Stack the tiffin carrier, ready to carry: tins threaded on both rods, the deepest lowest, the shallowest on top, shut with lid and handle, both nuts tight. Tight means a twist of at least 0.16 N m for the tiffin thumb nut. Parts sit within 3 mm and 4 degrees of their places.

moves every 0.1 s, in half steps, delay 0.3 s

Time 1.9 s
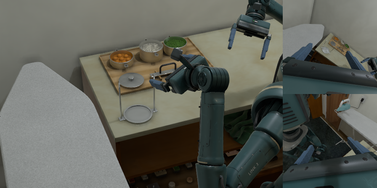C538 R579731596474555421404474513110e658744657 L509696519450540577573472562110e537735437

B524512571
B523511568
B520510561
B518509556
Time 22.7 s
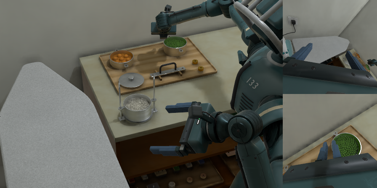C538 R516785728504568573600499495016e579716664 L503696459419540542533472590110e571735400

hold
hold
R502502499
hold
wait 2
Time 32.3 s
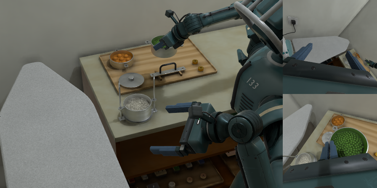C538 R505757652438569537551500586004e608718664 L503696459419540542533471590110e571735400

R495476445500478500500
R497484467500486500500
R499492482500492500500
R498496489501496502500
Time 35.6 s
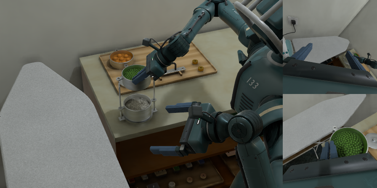C538 R484759597427569502501498600004e564712659 L503696459419540542533471590110e571735400

R501510497
R501510497
R502508499
R500508500
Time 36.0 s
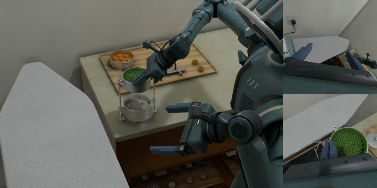C538 R484761595427569501500499600004e563712659 L503696459419540542533471590110e571735400

R500508500
hold
R502500499
hold
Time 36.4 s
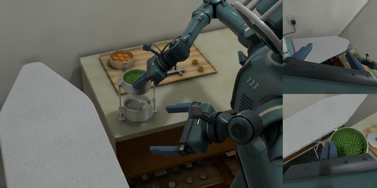C538 R484763595427569501500499600004e562713658 L503696459419540542533471590110e571735400

hold
R500516500
R500536500
R501552502
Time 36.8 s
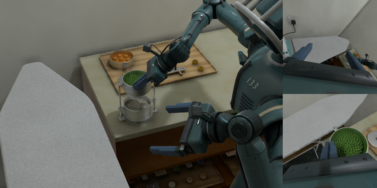C538 R484764595427569501500499600004e562714658 L503696459419540542533471590110e571735400

R501556502
R500548500503500501500
R501540502
R503528501
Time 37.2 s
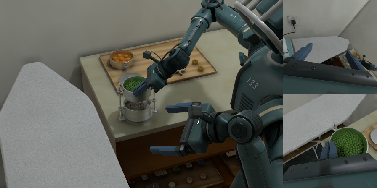C538 R484772595427569501500499600004e561716658 L503696459419540542533471590110e571735400

R500518500
R500510500
R500506500500500500514
R500502500500500500510
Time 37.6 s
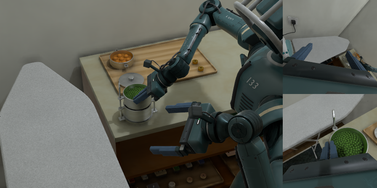C538 R484780595427568502500498600004e560720657 L503696459419540542533471590110e571735400

hold
hold
hold
hold
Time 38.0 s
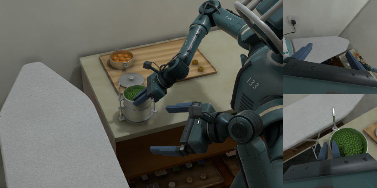C538 R484782595427568501500498600014e559721657 L503696459419540542533472590110e571735400

R502478499e501484502
R502452499
R500426500
R499412505499502498500
R496418533499506498500
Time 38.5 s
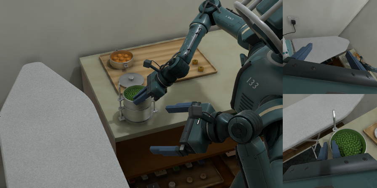C538 R484778595427568502500498600014e559720657 L503696459419540542533471590110e571735400

R493436562499510498500
R491466587499512498500
R489488599498514497500
R489500607500516496500
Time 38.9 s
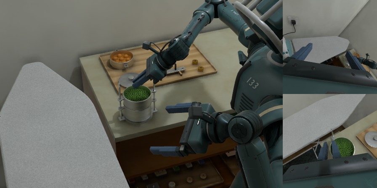C538 R484761600428569504503498600014e564713659 L503696459419540542533471590110e571736400

R490500608501518497500
R489500607499518498500
R491502606498516497500
R491502606498516497500
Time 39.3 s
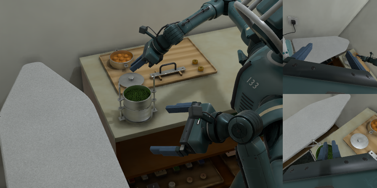C538 R481759621431571511514499599014e576713663 L503696459419540542533471590110e571736400

R489500607499518498500
R491502606501516497500
R491506606500516496500
R490512604498516497500
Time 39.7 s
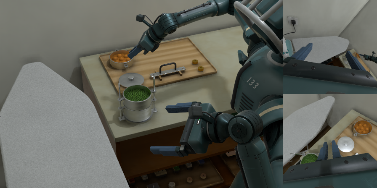C538 R479759645434573518527500596014e584714665 L503696459419540542533471590110e571736400

R490518601499516498500
R491528598501516497500e486496499 Le500498500
R491538598501516497500e477496497
R492544596499516498500e472502496
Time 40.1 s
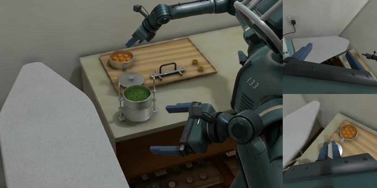C538 R477761668439575525538500592014e585715665 L503696459419540542533471590110e571736400

R492554593498514497500e467504492
R493554590501514497500
R492554588501514497500
R494556583499514498500
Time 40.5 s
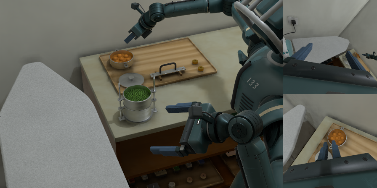C538 R475770689444577532549500587014e581715664 L503696459419540542533471590110e571735400

R494554571499512498500
R496550549
R498540520500504500500
R499522505
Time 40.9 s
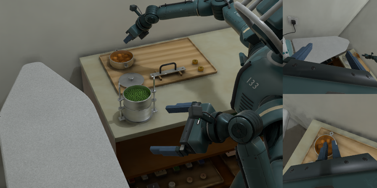C538 R473781708449578536557499582014e571717662 L503696459419540542533471590110e571735400

hold
hold
hold
hold
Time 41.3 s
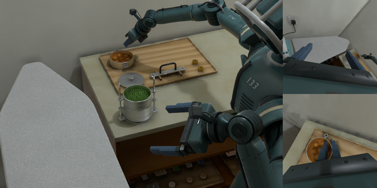C538 R473788712450578538559499581014e564721659 L503696459419540542533471590110e571735400

R502520499
R503538498
R502540499502500499500
R500532500
R499524498
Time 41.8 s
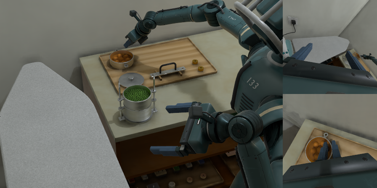C538 R473791712450578538559499581014e564722659 L503696459419540542533471590110e571735400

R500514500
hold
hold
R500500500500500500486
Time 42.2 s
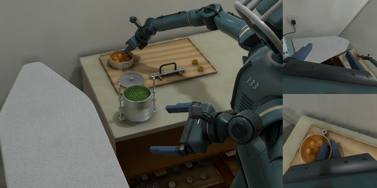C538 R473797712450578538559498581014e562725658 L503696459419540542533471590110e571735400

hold
hold
hold
hold
hold
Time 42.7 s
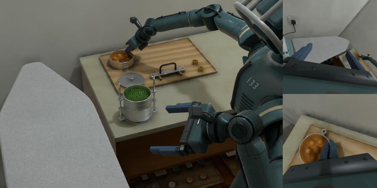C538 R473798712450578538559498581004e562726658 L503696459419540542533471590110e571735400

R500478500
R503452493498502501500
R513432471498510501500
R526426445500516500500e555450523 Le502500499
R532428432500522500500
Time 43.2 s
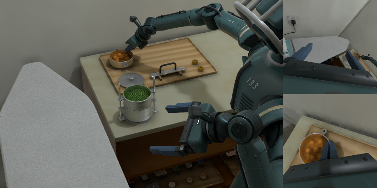C538 R473795712451578538559498580004e562725658 L503696459419540542533472590110e571735400

R536430427498524501500
R538430426498524501500
R538430426498524501500
R535430426500524500500
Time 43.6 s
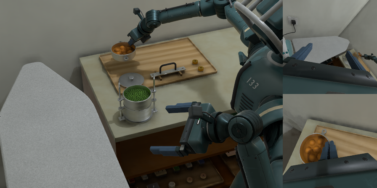C538 R479779700456578545570498572004e573716663 L503696459419540542533472590110e571735400

R537432425499526498500
R536432423499526498500
R536434423498524501500
R540442418498526501500
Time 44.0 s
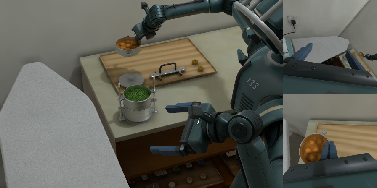C538 R487764684464577552581498558004e581714664 L503696459419540542533472590110e571735400

R543450412499528498500
R543462407499530498500e464476491
R545476403499530498500e458474488
R548486401499532498500
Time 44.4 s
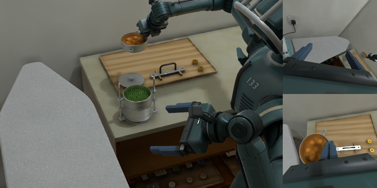C538 R496751667475577558591499541004e580711664 L503696459419540542533472590110e571735400

R548494401499532498500e443474478
R546500398499530498500e440450470
R548502397499532498500e439430460
R549502399499532498500e439430452
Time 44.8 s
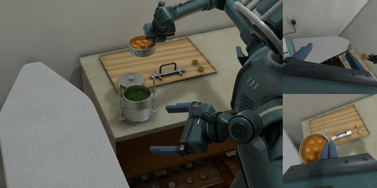C538 R506745647488577562598499519004e572707661 L503696459419540542533472590110e571735400

R551504398499532498500e439428441
R549506399499532498500e441428433
R551506398499532498500e446424421
R551508398500532500500e449434419
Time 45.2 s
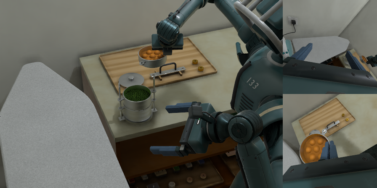C538 R516746625503577563600499497004e559694653 L503696459419540542533472590110e571735400

R551508398500534500500e449458419
R550510396497534499500e451478425
R548512397497532499500e453488425
R547510400499530498500e456492426
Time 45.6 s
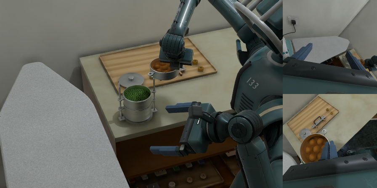C538 R527747604517577562596500473004e547679637 L503696459419540542533472590110e571735400

R544508406499528498500e464496431
R532506429499522498500e475498450
R522504454499514498500
R512504474497508499500
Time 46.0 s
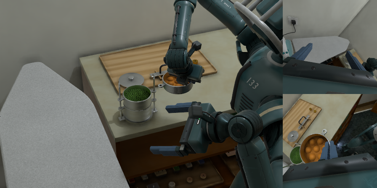C538 R537749582530577556588500452004e537675620 L503696459419540542533472590110e571735400

R506502487500504500500
R503500493
hold
hold
